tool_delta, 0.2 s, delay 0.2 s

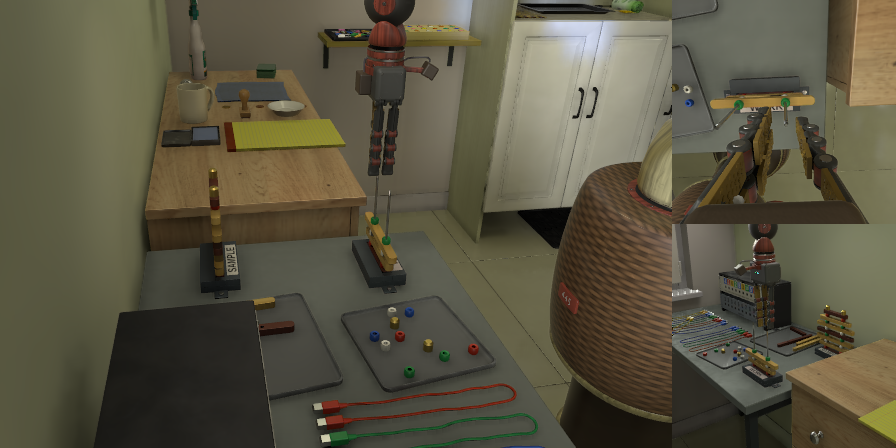R 89 398 1016, 0 100 0, -20 0 98, 26. Base. Camera 1384, 1 46 89, 100 -3 0

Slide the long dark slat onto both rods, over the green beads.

R570448464500499500497 B500500500
